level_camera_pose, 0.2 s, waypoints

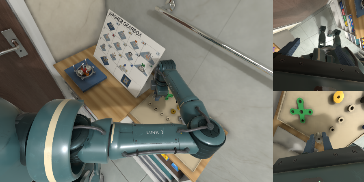R 152 622 408, 1 100 0, 8 0 -100, 24. L -593 226 286, 0 100 0, 100 0 2, 110. Base. Camera 679, 6 82 57, 100 -8 0
R538656352501600500508500400024 L352557321500600500600500502110 B500500500

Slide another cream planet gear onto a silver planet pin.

R534648351500600500504500400013
